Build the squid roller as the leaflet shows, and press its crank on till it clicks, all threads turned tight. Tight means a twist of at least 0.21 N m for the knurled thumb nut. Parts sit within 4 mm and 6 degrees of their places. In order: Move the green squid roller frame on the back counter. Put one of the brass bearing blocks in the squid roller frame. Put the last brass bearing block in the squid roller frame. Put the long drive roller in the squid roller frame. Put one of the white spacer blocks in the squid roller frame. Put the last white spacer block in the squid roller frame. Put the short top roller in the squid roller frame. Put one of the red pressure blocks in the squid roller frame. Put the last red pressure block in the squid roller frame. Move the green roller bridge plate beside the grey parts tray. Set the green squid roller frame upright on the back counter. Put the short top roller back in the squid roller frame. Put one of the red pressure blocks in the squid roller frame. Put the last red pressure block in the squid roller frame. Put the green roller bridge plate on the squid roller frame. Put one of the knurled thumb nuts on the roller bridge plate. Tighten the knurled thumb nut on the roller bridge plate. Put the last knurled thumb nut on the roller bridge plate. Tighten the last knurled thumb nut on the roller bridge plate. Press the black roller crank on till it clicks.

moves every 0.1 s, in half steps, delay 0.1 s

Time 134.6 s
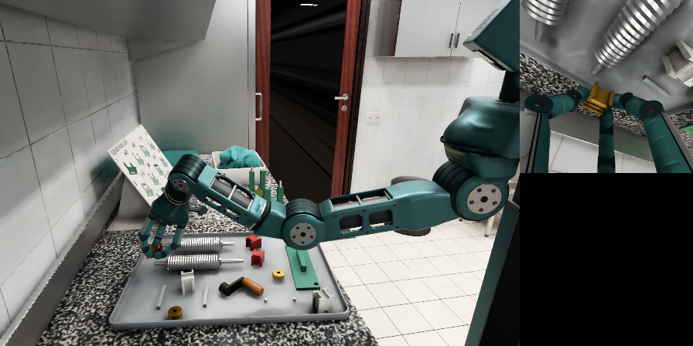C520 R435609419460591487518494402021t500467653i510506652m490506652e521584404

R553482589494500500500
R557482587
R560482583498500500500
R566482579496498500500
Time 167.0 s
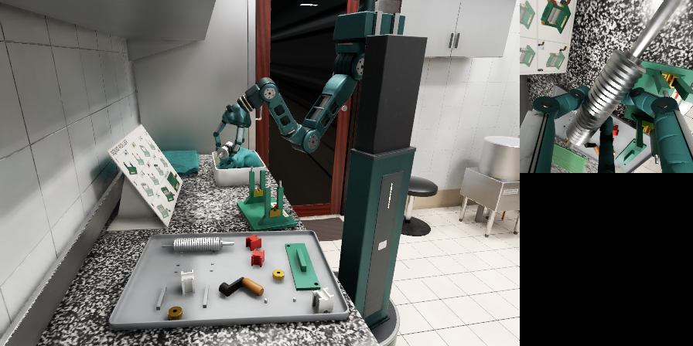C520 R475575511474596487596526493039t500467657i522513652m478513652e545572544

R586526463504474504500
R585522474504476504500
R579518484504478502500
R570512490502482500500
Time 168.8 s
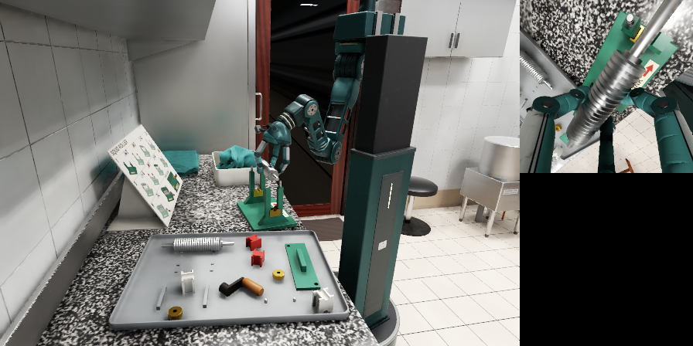C520 R508586500477596484592527528039t500467657i522513652m478513652e567584548

R495508516500496502500
R495522516
R498534508
R502544504
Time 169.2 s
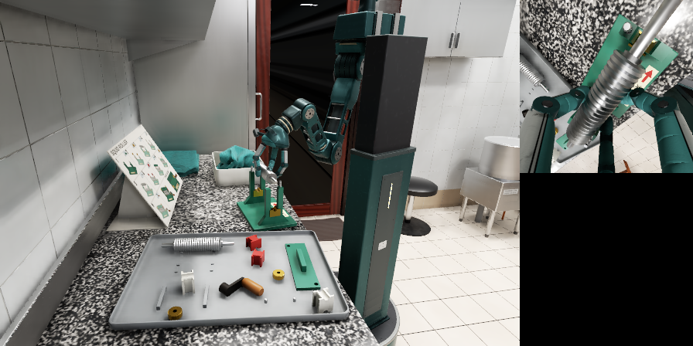C520 R507591502477596484592527530039t500467657i522513652m478513652e568585552

R502546502500500502500
R502548502
R504550502
R502546502
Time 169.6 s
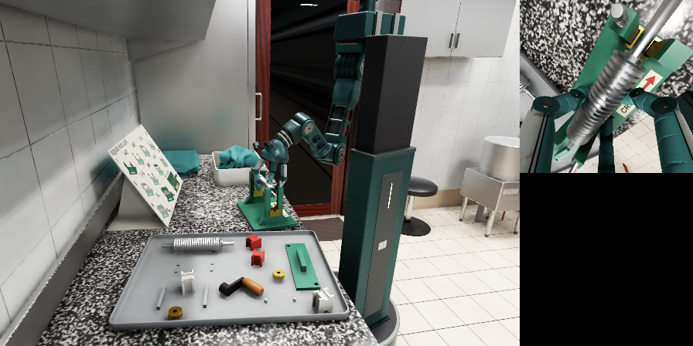C520 R507603502477596484592527530039t500467657i522513652m478513652e573588557

R502540502
R502528502
R504518500
R504506500
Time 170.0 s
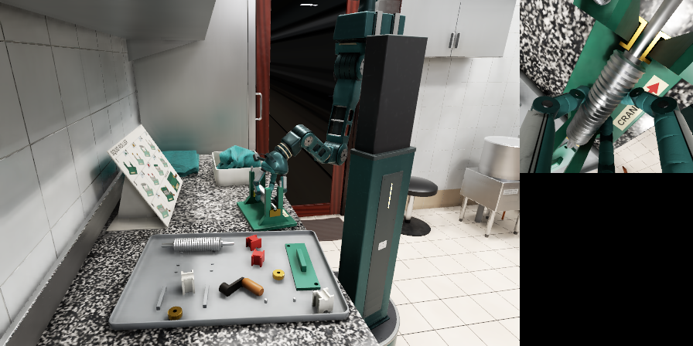C520 R507613502477596484592527530039t500467657i522513652m478513652e577589561

R502496502
hold
hold
Rt500504498i504503500m496503500
Rt500480498i507504500m493504500
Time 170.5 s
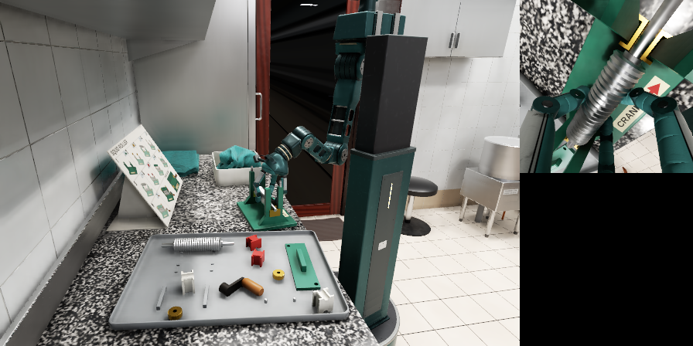C520 R507614502477596484591527530039t500467657i522512652m478513652e577589562

Rt500482497i510506500m490506499
Rt500481496i509505499m491505499
R502508500t500489498i504502499m497502500
R500508500t500501500i497498500m504498501
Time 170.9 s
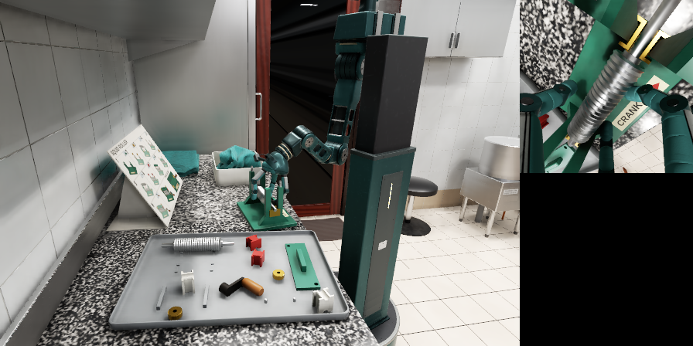C520 R507613502476596484591528530067t500448653i531518652m468518651e577589562

Rt500508500i494497501m506496501
Rt500510500
Rt500507499m503498500
Rt500504499i498499500
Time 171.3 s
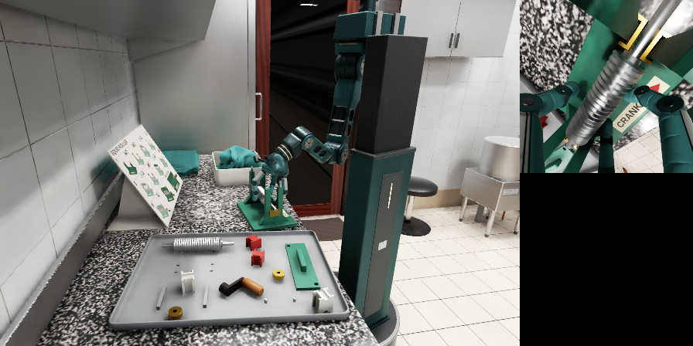C520 R507614502476596484591528530055t500454653i527515653m473515652e577589562

hold
Rt500502500
Rt500501500
hold
R500500500
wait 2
R504486502
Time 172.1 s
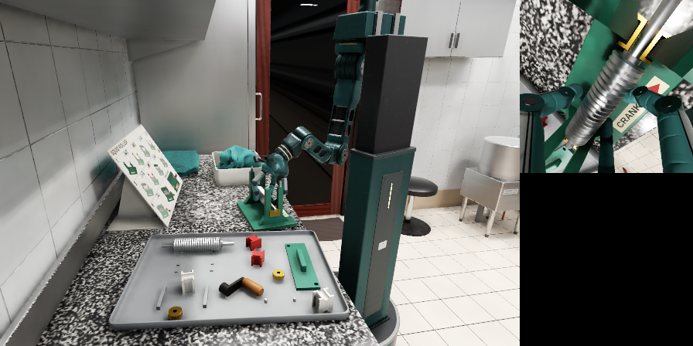C520 R507614502476596484591528530051t500457652i525515653m474515652e578589562

R510470503
R512460505
R512456507
R513452509
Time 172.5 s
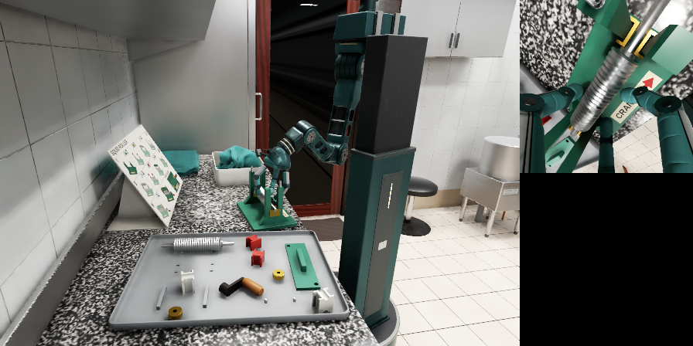C520 R509607503476596484591528530051t500457652i525515653m474515652e577589561

R513450509500502498500
R513448509500504498500
R513446511498508496500
R515446513494514494500
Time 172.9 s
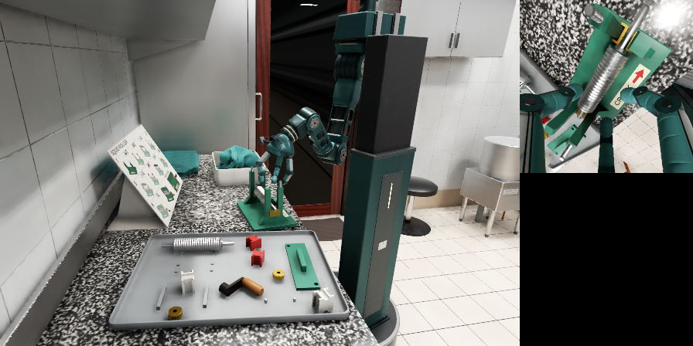C520 R512596505477596484592527528051t500457652i525515653m474515652e575588558

R517446515492520492500
R519448515487526491500
R519452515485532489500
R517462513485530489500
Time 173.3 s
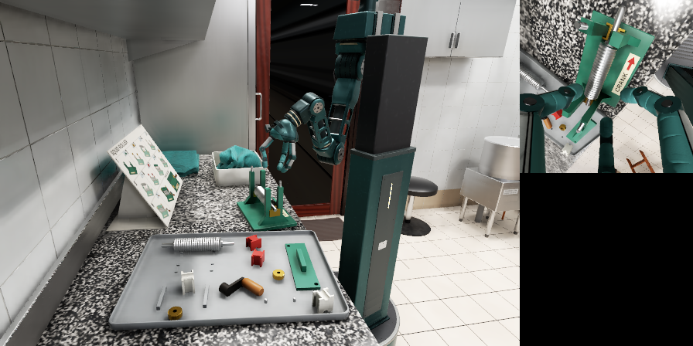C520 R515585508479596479597523510051t500457652i525515653m474515652e571587553

R515472509487524491500
R512480505490518493500
R510484503492514492500
R506490502496508496500
